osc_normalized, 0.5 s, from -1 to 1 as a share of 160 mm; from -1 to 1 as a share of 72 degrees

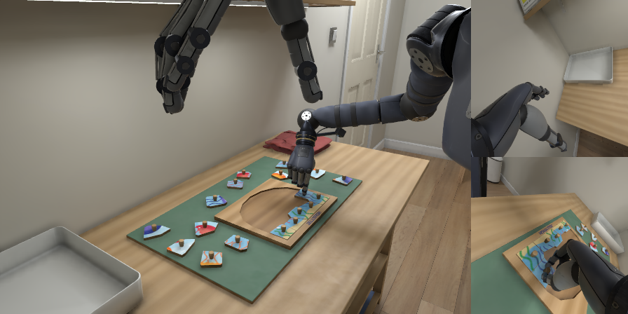R 226 -515 39, 0 0 -100, 43 90 0, 2, tips 15 34 124, 16 58 126, 7 44 68, -10 42 60, -22 40 54. L 507 138 483, 0 0 -100, -100 0 0, 96, tips 15 12 123, 21 -106 124, 4 -106 125, -13 -107 122, -28 -104 102. Base. Camera 549 435 543, -10 -92 -37, -99 12 -1

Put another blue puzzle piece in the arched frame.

[0.000, 0.000, -0.010, 0.000, 0.000, 0.000, 0.80, -0.004, -0.046, 0.005, -0.009, 0.056, 0.004, 0.000, 0.000, 0.000, 0.000, 0.000, 0.000, 0.000, 0.000, 0.000, 0.000, 0.000, 0.000, 0.000, 0.000, 0.000, -1.00, 0.000, 0.000, 0.000, 0.000, 0.000, 0.000, 0.000, 0.000, 0.000, 0.000, 0.000, 0.000, 0.000, 0.000, 0.000, 0.000, 0.000, 0.000]
